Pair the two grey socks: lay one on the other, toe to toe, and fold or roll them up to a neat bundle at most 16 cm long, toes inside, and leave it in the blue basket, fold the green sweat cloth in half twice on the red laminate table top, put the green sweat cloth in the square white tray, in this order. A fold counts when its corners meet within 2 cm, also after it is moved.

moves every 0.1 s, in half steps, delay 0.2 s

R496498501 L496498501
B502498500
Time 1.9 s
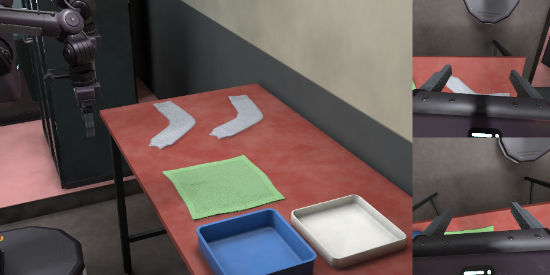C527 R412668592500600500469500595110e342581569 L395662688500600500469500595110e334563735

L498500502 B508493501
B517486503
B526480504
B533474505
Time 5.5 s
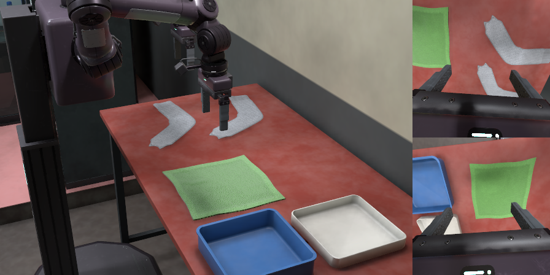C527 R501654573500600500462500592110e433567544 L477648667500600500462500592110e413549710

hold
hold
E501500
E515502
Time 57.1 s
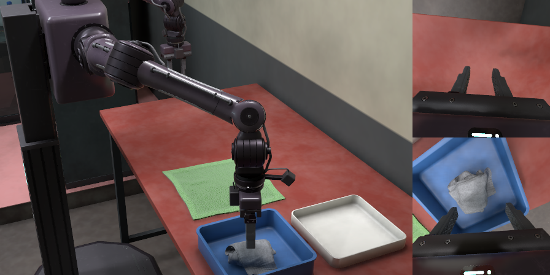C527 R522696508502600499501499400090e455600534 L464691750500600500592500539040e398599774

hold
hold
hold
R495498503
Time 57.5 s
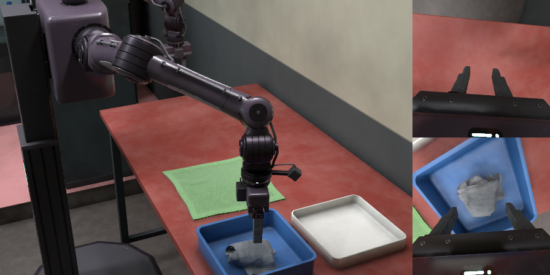C527 R525697512500600500505500400090e458599535 L464691749500600500592500539040e398599774

R493496505
hold
hold
hold
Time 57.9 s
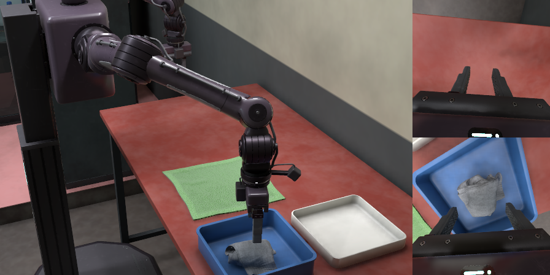C527 R524697512500600500505500400090e457598535 L465691750500600500592500539040e398599774

hold
R525486531500512500500
R552476562500526500500
R550476593500532500500
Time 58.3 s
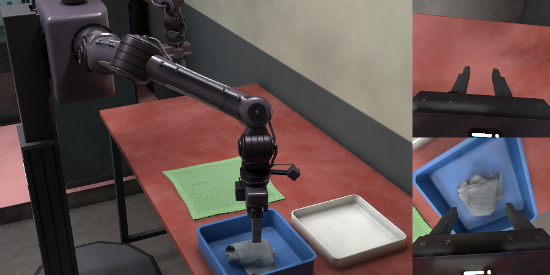C527 R525697513500600500503500400090e457598535 L464691750500600500592500539040e398599774

R538478617500536500497
R523480630500538500500
R507486631500538500500
R498490632500538498500
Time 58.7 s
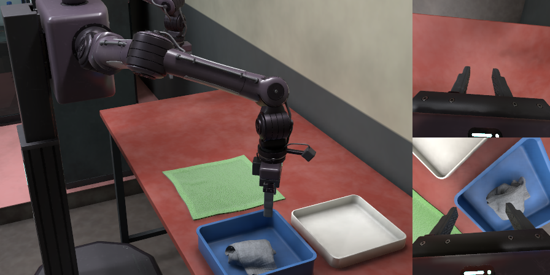C527 R536692535500600500478500402090e464597539 L465691750500600500592500539040e398599774

R492492633502538498484
R486494632502538500500
R482496631500538500491
R476496632500538500500
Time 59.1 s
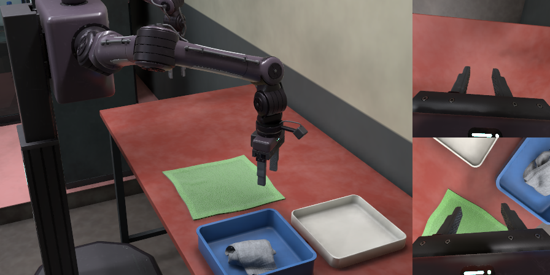C527 R536690567500600499448500414072e469594544 L464691750500600500592500539040e398599774

R472498631502538500492
R468498630502540500500
R464500628502540500492
R457500626502538500500e539494556
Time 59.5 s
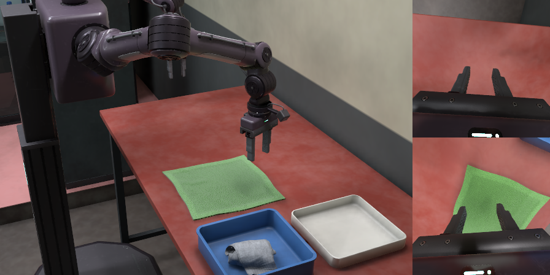C527 R530690596500600499426499433056e477590554 L464691750500600500592500539040e398599774

R451500621502538498492e538498560
R446502596500534498500e528498546
R445500565502528500500
R462500532502516500500
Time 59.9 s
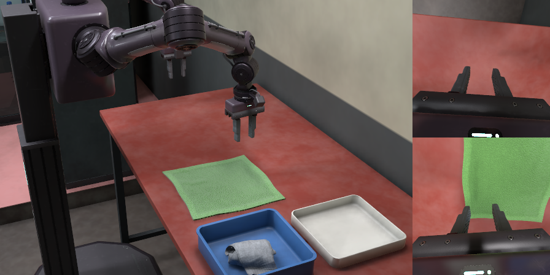C527 R522691620500600499412500453040e483589563 L464691750500600500592500539040e398599774

hold
hold
hold
hold
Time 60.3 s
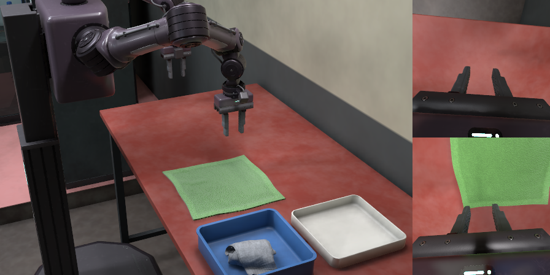C527 R516691626501600500408500461040e485589566 L464691750500600500592500539040e398599774

R498498500
R500498500
hold
R500500498 L498498500
hold
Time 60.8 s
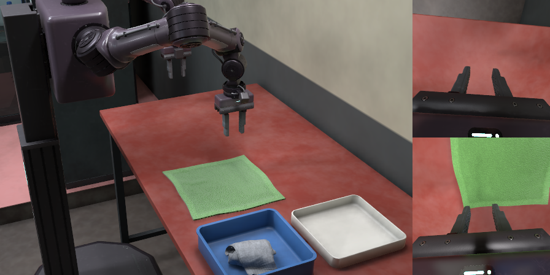C527 R516691626500600500408500461040e485589566 L464691750500600500592500539040e398599774

hold
hold
B500499500
B498494501
B496485503
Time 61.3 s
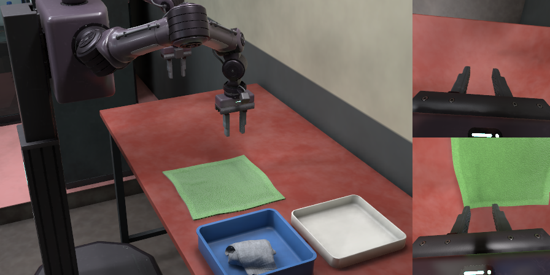C527 R516691626500600500408500461040e485589566 L464691750500600500592500539040e398599774

B495477505
B494469506
B492462507
B490455508
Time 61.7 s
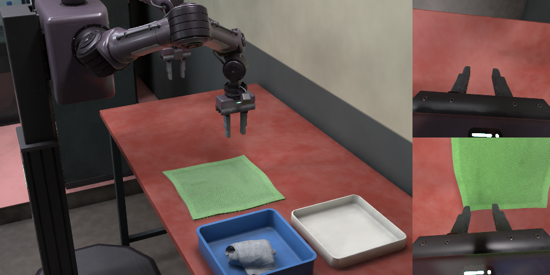C527 R517691622500600500408500460040e487589561 L464691746500600499592500540040e398599769

B489450509
B488446510
B487442511
B486438512
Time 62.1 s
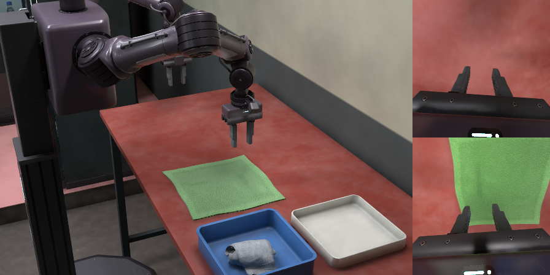C527 R522691606500600500409500458040e492589545 L466691728500600500591500542040e399599750

B486435512
B486434513
B486434513
B486435512
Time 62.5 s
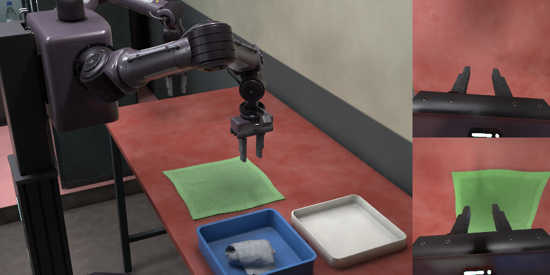C527 R528691583500600500411500455040e501589522 L467691704500600500589500545040e400599723

B486437511
B487440511
B488444511
B489448510
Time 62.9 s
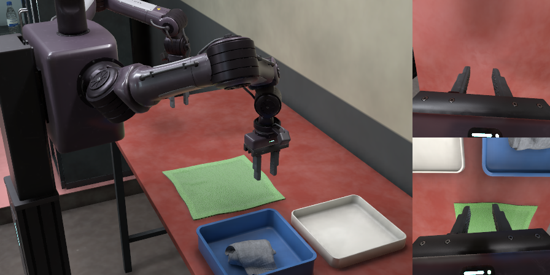C527 R537691557500600500413500451040e513589492 L471691674500600500587500549040e403599688

B489453509
B491460508
B492467507
B494474505
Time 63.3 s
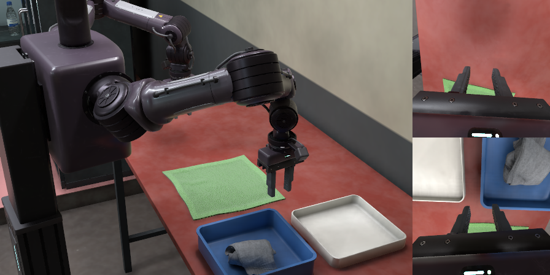C527 R544691539500600500414500449040e521589474 L475691654500600500586500551040e406599668

B496481503
B498490502
R497498501
hold
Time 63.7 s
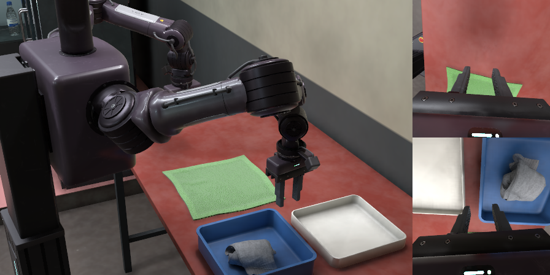C527 R547691531500600500415500448040e525589468 L476691646500600500585500552040e407599660

hold
hold
hold
hold
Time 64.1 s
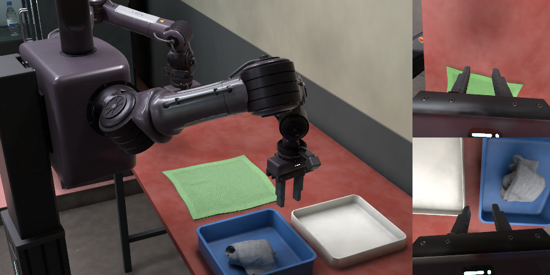C527 R547691531500600500415500448040e525589467 L476691646500600500585500553040e407599659

hold
R504496495500502500500
R508494490501504498500
R514490484501506496500
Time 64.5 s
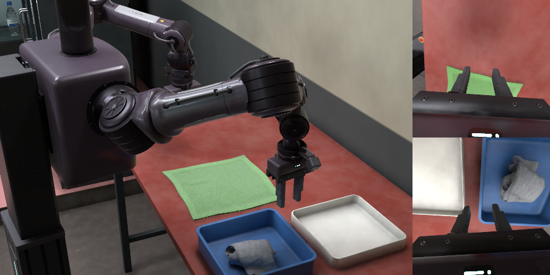C527 R547691531500600500415500448040e525589467 L476691645500600500585500552040e407599659

R519488475501508496500
R526486469501512496500e490492486
R529484466501514496500e488488485
R533482461502514494500e486492478
